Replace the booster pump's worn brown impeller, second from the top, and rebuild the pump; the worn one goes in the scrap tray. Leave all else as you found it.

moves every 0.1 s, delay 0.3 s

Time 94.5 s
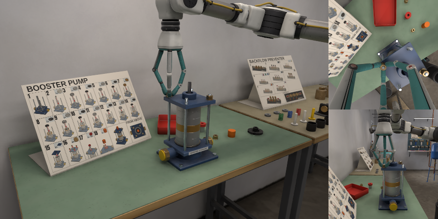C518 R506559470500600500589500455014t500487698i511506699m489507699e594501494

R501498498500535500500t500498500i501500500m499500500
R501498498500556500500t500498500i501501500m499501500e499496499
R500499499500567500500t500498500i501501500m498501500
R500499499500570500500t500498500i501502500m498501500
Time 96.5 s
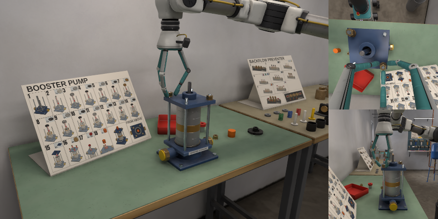C518 R506558470500600500400500501027t500480699i517510700m483510699e595495493

R501499499500571500500
R500499499500572500500
R500499499500572500500e501490496
R500499499500569500500t500503500i497499500m502499500
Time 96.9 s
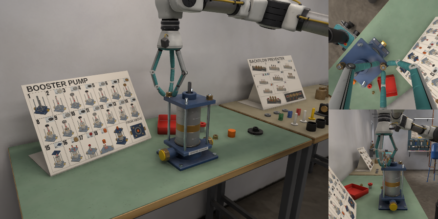C518 R506559470500600500433500574027t500480699i517510700m483510699e595492492

R501499499500557500500t500505500i495498500m504498500
R501499499501542500500t500505500
R501499499500524500500t500505500i496497500m504498500
Rt500501500i498499500m501499500
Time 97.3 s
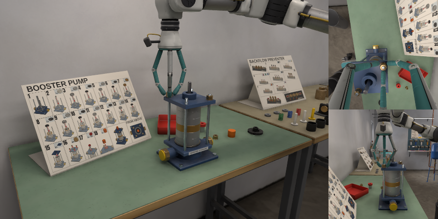C518 R506559470500600500510500600026t500481699i517510700m483510699e596488491

Rt500507497i491495496m508495497
Rt500511495i484491493m514491494
Rt500512496i484491493m515491494
hold
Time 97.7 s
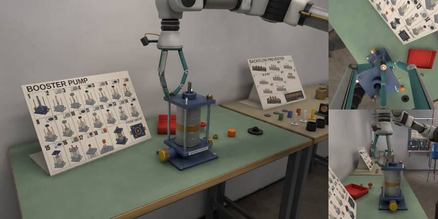C518 R506559470500600500546500589017t500486700i513508700m487508699e596487491

R501498499501492500500
R501498499501477500500m513492495
R501499499500459500500e498507501
R501499499500443500500
R501498499500434500500
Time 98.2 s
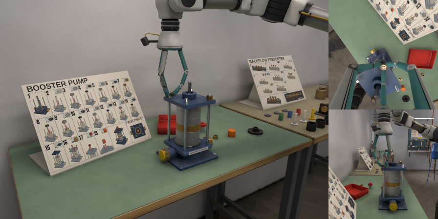C518 R506559470500600500544500590014t500487699i512507699m488507699e596487491

R500498499500429500500e499511502
R500498499500427500500m515493494
R500498499500427500500
R501499499500427500500i486490494e498510501
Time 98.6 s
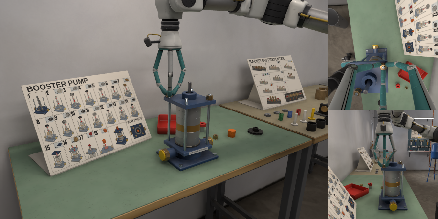C518 R506559470500600500489500599014t500487699i511507699m488507699e596489492

R500499499500427500500t500512496m516493494
R500498499500427500500t500511496m515494494
R500498499500427500500e499508501
R500498499500427500500t500513495i484490493m517493493
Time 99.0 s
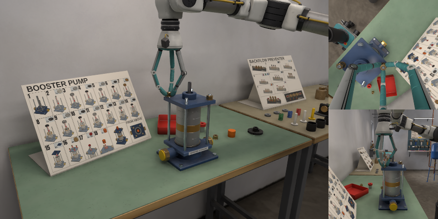C518 R506559470500600500418500558014t500487699i511507699m488507699e595493493

R500498498500427500500t500515495i481489492m519491493
R500499498500427500500t500516494i479487491m521490492e499507500
R500498498500427500500m521490491
R500498498500427500500
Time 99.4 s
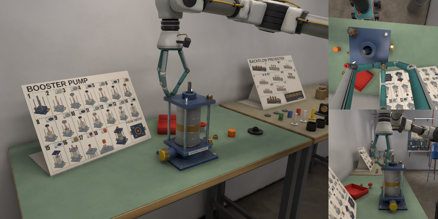C518 R506558470500600500403500477014t500487699i512507699m488507698e595496493

R500498498500427500500e498506499
R500498498500427500500t500513495i482489492m517492493
R500498498500427500500t500515495i480488491m519491492
R500499498500427500500t500516494i479487490m520490491e499504499
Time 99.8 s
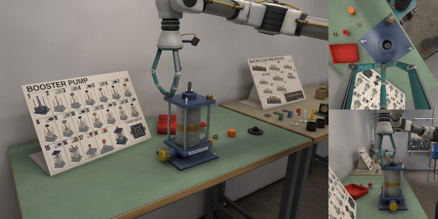C518 R506559470500600500453500412014t500487699i512506699m489507698e594498494

R500498498500427500500
R501498498500427501500
R501498498500427500500
R501498498500427500500e500504500
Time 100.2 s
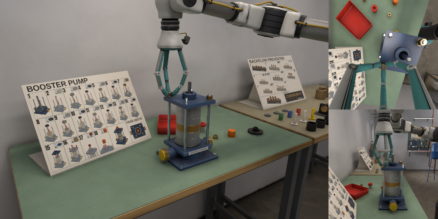C518 R506558470500600500535500406014t500487698i512506699m489507698e594500494

R500498498500427500500t500513495i482490492m517492493
R500498498500446500500t500507498i491495497m509496497
R501498498500481500500t500500501i499500500m500499500
R501499499500519500500t500499500i501500500m499500500e500499500
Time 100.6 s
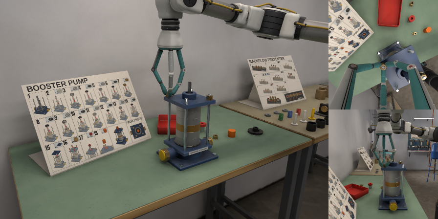C518 R506558470500600500594500465014t500487698i512506699m489507698e594502494

R501499499500549500500t500498500m499501500
R500499499500565500500t500498499i501501499m498501499e500495499
R500499499501573500500t500498500i501502500m498501500
R500499499501575500500m498501500
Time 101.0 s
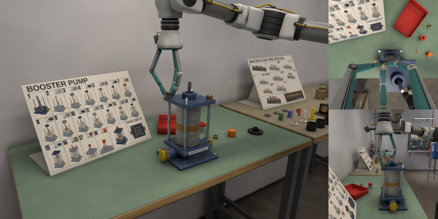C518 R506558470500600500600500500017t500486699i514507700m488508699e594502494

R501499498500575500500t500499500i500501500e499497499
R501499499500575500500t500499500i501501500m499500500
R501499499500575500500t500498500i502501500m498500500e502494500
R501499499500576500500m498500501
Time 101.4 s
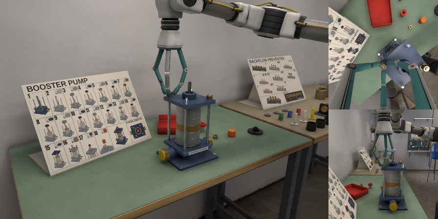C518 R506558470500600500570500429022t500483699i515509699m486509699e594500494

R500499499500576500500
R500499499500575500500t500499501e500494498
R500499499500575500500
R501499499500575500500e500491498
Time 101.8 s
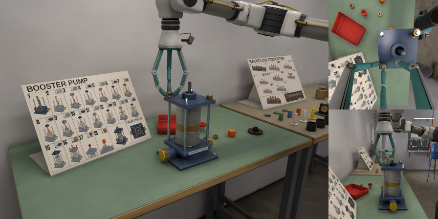C518 R506558470500600500490500400025t500481699i517510699m484509699e594499494

R501499498500575500500
R501499499500575500500
R500499499500575500500
R500499499500576500500
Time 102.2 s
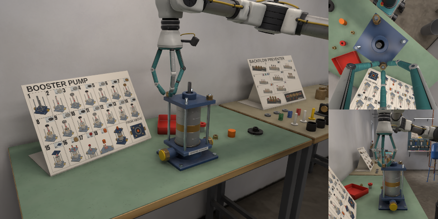C518 R506558470500600500417500444027t500480700i517510699m483510700e595497493

R500499499500576500500e501489496
R501499499500567500500t500506500i496498500m505497500
R501499499500552500500
R501499499500533500500t500506500i496498500m505497500
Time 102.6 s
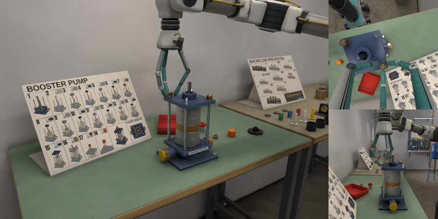C518 R506558470500600500404500528027t500480700i517510699m483510700e595495493

R501499499500517500500t500502499i499499499m502499499
R500499499t500506498i494496498m508495497
Rt500508497i491495497m510494496
Rt500510496i489494496m512493495
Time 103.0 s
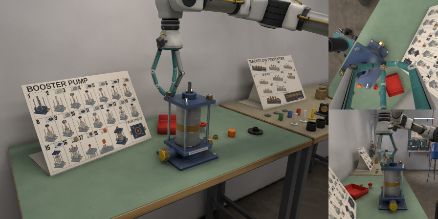C518 R506558470500600500441500581018t500485700i514508699m487508700e595492492

Rt500512496i487493495m514491494
R500498499500498500500t500512496i487493495m515491494
R500498499500485500500
R500498499500468500500e499505500
R500498499500450500500i487492495m515491494
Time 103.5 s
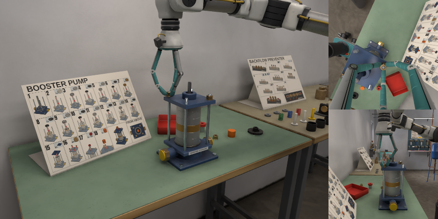C518 R506558470500600500446500584014t500487699i512507699m488507699e595492492

R500498499500438501500t500513495i487491494m516491493e499507502
R500499499500432501500t500512496i488492495m515492494
R500498499500429500500i487491494m517491493
R500498498500429500500t500515495i485490494m519490492e497508499
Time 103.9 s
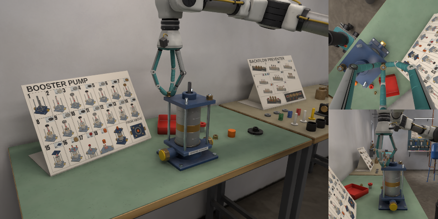C518 R506558470500600500424500565014t500487699i511507699m488506699e595493493

R500498498500428500500t500517494i482489492m521489491
R500498498500428500500t500515494i485490493m518490492e498506499
R500498498500428500500t500516494i483489492m521489491
R500498498501428500500t500517494i481488492e499505499
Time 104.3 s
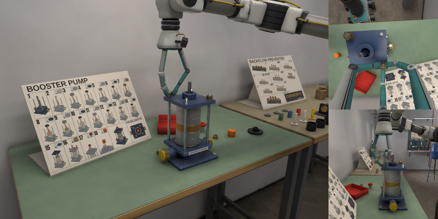C518 R506558470500600500401500490014t500487699i511507698m488506699e595496493

R500498498500428500500m521488491
R500498498500428500500
R500498498500428500500t500514495i485490493m518490492e499505499
R500498498500428500500t500512496i487491495m516491494
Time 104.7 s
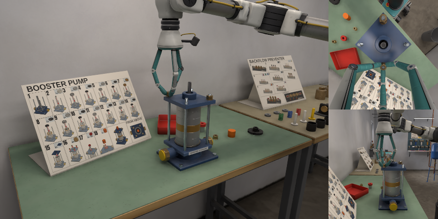C518 R506558470500600500441500419014t500487699i511507698m488506699e594498494

R500498498500428500500t500514495i485490493m518490492
R500498498500429500500t500512496i487491494m516491493e500503499
R500497498500430501500
R501496498500430501500t500511496i487492495m514491494
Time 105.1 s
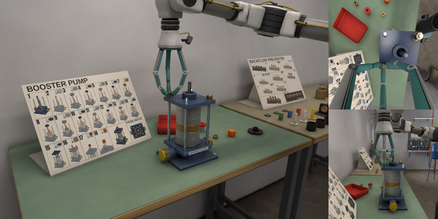C518 R506558470500600500520500402014t500487699i512507699m488506699e594500494

R501496499500434500500t500512496i486491494m515490493
R501497499500453500500t500514495i483490493m517489492
R500498499t500516494i481489492m519487491
Rt500517494i480488491m520487491
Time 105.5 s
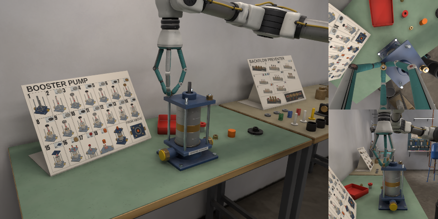C518 R506558470500600500586500448014t500487699i512507699m489507699e594501494

Rt500511497i487492495m514490495
Rm514490494
hold
hold
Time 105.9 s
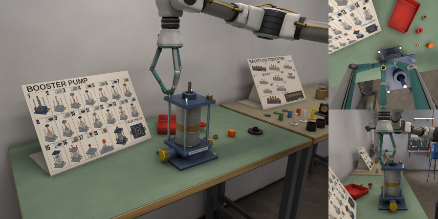C518 R506557470500600500599500487014t500487698i512507698m489507699e594502494

hold
R501500499
hold
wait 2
R500491499e499494497
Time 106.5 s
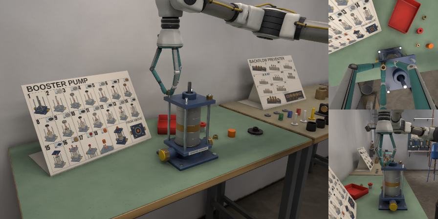C518 R506557470500600500599500487014t500487699i512507699m488506699e594502494

R501483499e500485496
R503472500501506500500e502473496
R508466501501513500500e506469498
R518466506500521500500e516471510
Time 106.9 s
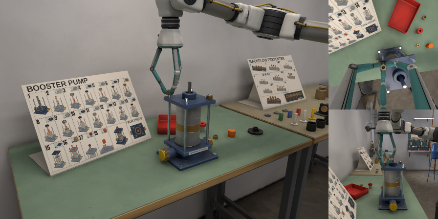C518 R506556470500600500599500487014t500487699i512507699m488506699e594502494

R530470511500527500500
R544480517500530500500
R555490522500532500500
R562503524499532500500
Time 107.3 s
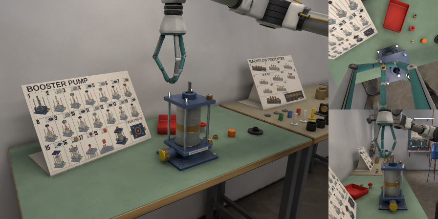C518 R509546471500600500596500471014t500487699i512507699m488506699e596492494

R563514524499532499500t500513496i485491494m516489493e554503548
R561525523499532499500t500515494i482490492m518487491
R558532521500532499500t500517493i480488491m521486490
R554540519500532499500
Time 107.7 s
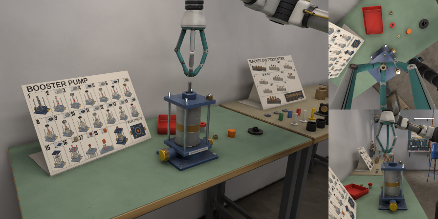C518 R527544478499600500579501438014t500487699i512507699m488506699e610489508

R549546518500532499500t500514495i483489493m519487491
R544552516500532499500t500512496i485491494m516489493e542523525
R539555514500532499500t500510497i487492495m514490494e538524521
R534559512500532499500e533532518
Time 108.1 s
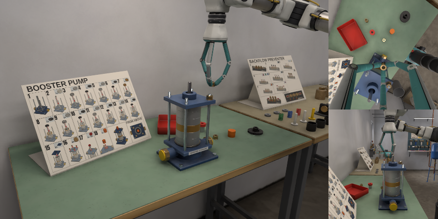C518 R547555486499600500551501414013t500488698i512507698m488506699e628492522

R529562510499532499500t500511497e528539515
R523565508499532499500
R519567506500532500500
R513565503501532500500
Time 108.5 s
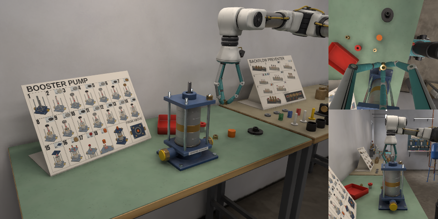C518 R560574491500600500516500401014t500487699i512507698m488506699e642500530

R509561501501531500500
R505552501500528500500
R503543500500523500500
R501532500500515500500
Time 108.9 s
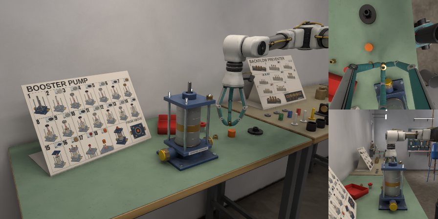C518 R566597494500600500478500402014t500487699i512507698m488506699e648514533

R500522498
R500512498e501505500
hold
hold
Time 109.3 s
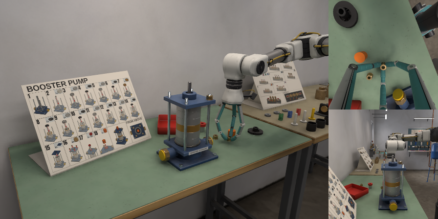C518 R567611494500600499455500411014t500487699i512507698m488506699e649524533

hold
Rt500509497i491494496m511493495
Rt500503499i497498499m504498499
Rt500499500i501500500m499500500
Rt500498500i501501500m499500500
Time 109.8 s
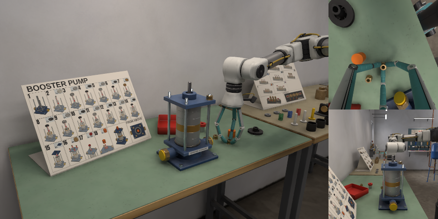C518 R567614494500600500454500411014t500487699i512507698m488506699e649525533

Rt500498500i501501500m498500500
Rt500498500i502501500m498501500
Rt500497500i503502500m497502500
Rt500497500i502501500m497502500
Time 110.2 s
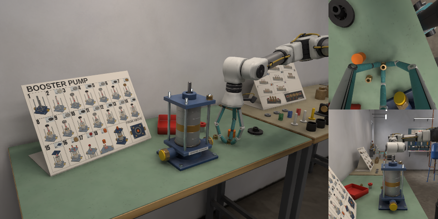C518 R567614494500600500454500411018t500485699i513508699m487507699e649525533

Rt500497500i502501500m498502500
hold
R500498499i501501501
R500491499
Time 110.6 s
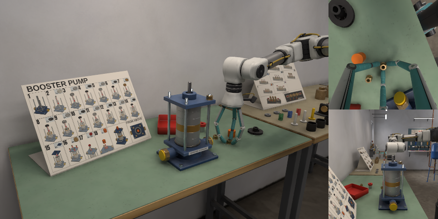C518 R567614494500600500454500411024t500482699i516509699m484509699e649525533

R499483499501501500500
R499470498501508500500
R498460497500518500500
R497448496500529500500
R495440493500537500500e497468500
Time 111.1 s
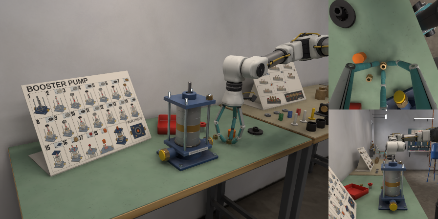C518 R567612494500600500454500411027t500480699i517510700m483510699e649524533

R491433489500541500500e491462497
R487431484500542500500
R483432479500543500500
R480434475500544499500
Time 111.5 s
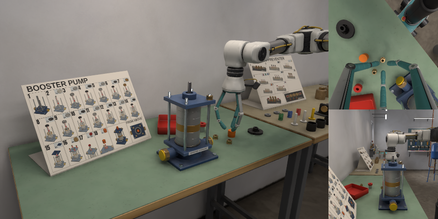C518 R566596493500600500431500428027t500480699i517510700m483510699e649516533

R476438471500544499500
R472441466500544499500
R468448462500543500500e464460474
R466454459500543500500e462462470
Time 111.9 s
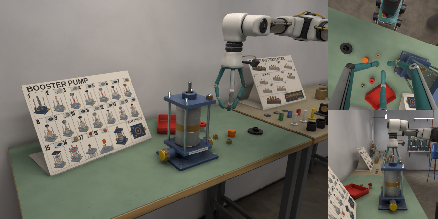C518 R561573488499600500405500470027t500480699i517510700m483510699e642503531

R466466460500544500500e464467469
R468476463500544500500e468473470
R473490468500544501500
R479501474500543501500
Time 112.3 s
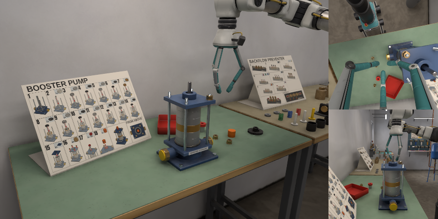C518 R551555476500600500402500520027t500480699i517510700m483510699e629489522

R486514483500538501500
R492522490500531500500
R497524495500519500500
R499521497t500502500i497498500m502499500
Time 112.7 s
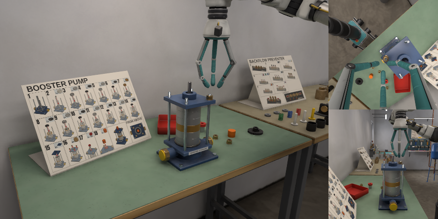C518 R541550465500600500424500566027t500480699i517510700m483510699e619481512

R500513498500503501500t500504500i495497500m504498500
Rt500504500m504498500
Rt500504500i496497500m504498500
R500500499t500500501i499499499m501500500
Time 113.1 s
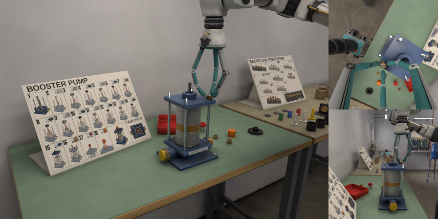C518 R539558463501600500445500584026t500480699i517510700m483510699e617483511

Rt500504499i493496497m506496498
Rt500509497i486492495m513493495
Rt500507497i489494496m509495496
Rt500507497i488493495m511494495
Rt500509497i486492494m513493495
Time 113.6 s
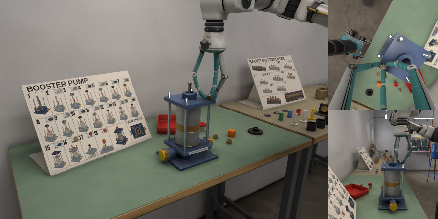C518 R539559463500600500446500584016t500485699i513507699m488507699e617483512

Rt500509497i484491494m514492495
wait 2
R500499498500485500500
R500499498500468500500e499506502
R500499498500448500500
R501498499500436500500
R501499499500428500500i486491494m515494494
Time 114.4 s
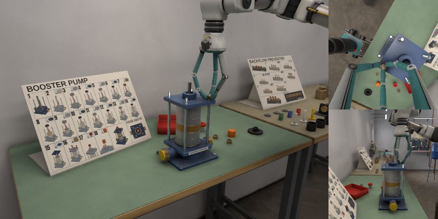C518 R539559463500600500439500580014t500486698i511507699m488506699e617484512

R500499499500425500500e496519504
R500499499500425500500i486490494m516494494
R500498498501425500500t500511496i483488492m517493493
R500499498501425500500t500513495i481487491m520492492
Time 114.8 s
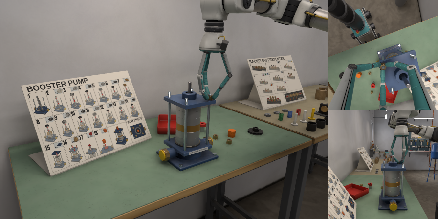C518 R539559463500600500402500519014t500486698i511507699m488506699e616489513

R501499498501424500500t500514495i479486490m522490491e496515501
R500499499500424500500
R500498499500424500500
R500498499500425500500
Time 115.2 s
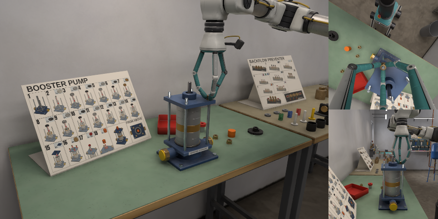C518 R539559463500600500423500437014t500487698i511507699m488506699e615495514

R500498499501425500500e497511500
R500499498501425500500
R500499498501424500500e500500500
R500499499500424500500e501496500
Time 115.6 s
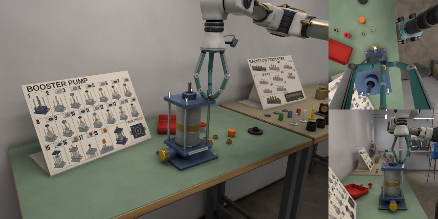C518 R539559463500600499500499400014t500487698i511507699m488506699e614500515

R500498499500424500500t500512496i481488491m520492492
R500498499500424500500t500513495i479486490m522491490e499504500
R500499499500424500500
R500498498500425500500
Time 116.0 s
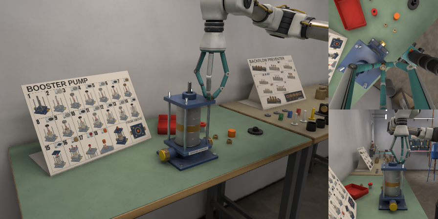C518 R539559463500600500577500436014t500487698i511507699m488506699e613501515

R500498498500431501500t500510497i484490493m517493494e498510500
R500498498500462501500t500504499i494497498m506498498
R500499498500499500500t500499500i500501500m499500500
R500499498500534500500t500499500i501501500m499501500
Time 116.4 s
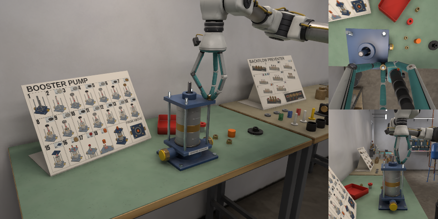C518 R539559463500600500598500518014t500486698i511506699m489506698e613503515

R500499498500555500500t500498500i501501500m498501500
R500499498500566500500t500498500i501501500m498501500e502490500
R500499499500570500500
R500499499500572500500i500501499
